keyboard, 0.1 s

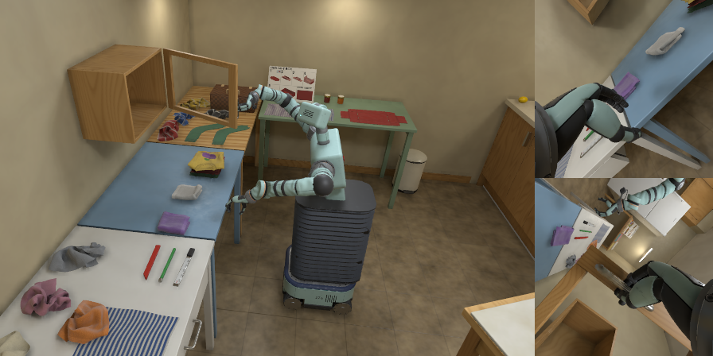R -137 772 1895, -95 18 -25, 26 0 -97, 0, tips 12 42 101, 18 43 104, 4 33 99. L -100 1106 1436, -21 98 2, 97 21 -13, 42, tips 13 -12 105, 18 -67 105, 4 -67 105. Base. Camera 1227, 3 54 84, 100 -5 0

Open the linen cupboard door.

R> d5 w10 q1
